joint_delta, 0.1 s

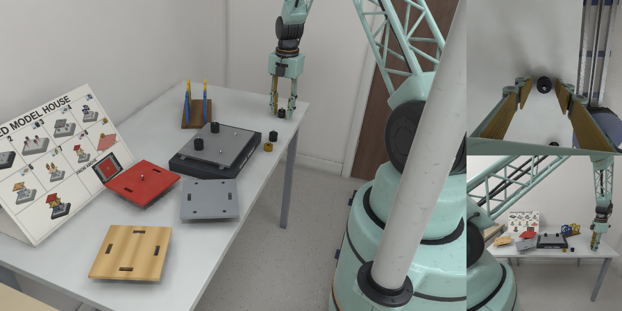R joints 31 52 97 0 31 44, 730 -427 30, 0 0 -100, -97 -26 0, 54. Torso joints 111. Base. Camera -131 674 722, 60 -57 -55, -69 -73 1

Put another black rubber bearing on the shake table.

R500500500500500500460 B500500500
